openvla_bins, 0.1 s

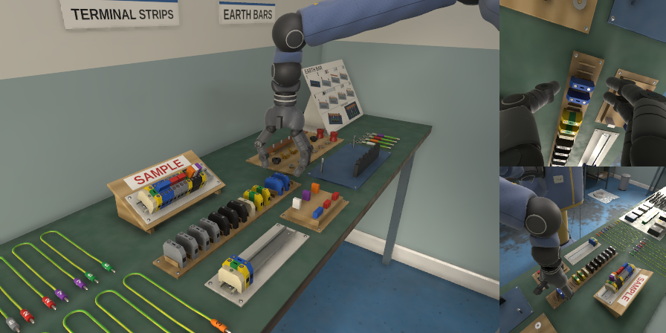R 94 -6 979, 0 91 41, 91 17 -38, 80, tips 0 -52 177, 15 50 178, -15 50 178. Camera 473, 1 -91 -41

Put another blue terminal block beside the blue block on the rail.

128 133 130 128 128 128 128 128 131 128 128 125 128 128 125 128
